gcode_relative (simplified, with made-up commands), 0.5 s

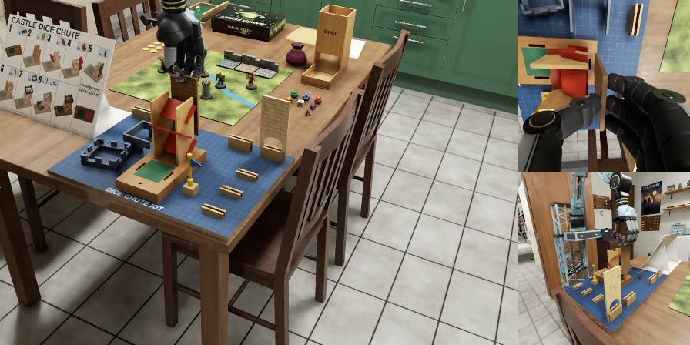R 730 -213 264, 11 -3 -99, 99 -9 11, 0, tips 0 -13 175, 30 10 178, 0 10 178, -30 10 178. Base. Camera -424 -832 855, 78 27 -57, 35 -93 5

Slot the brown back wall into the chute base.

G91 G1 X-9.1 Y1.8 Z-11.2
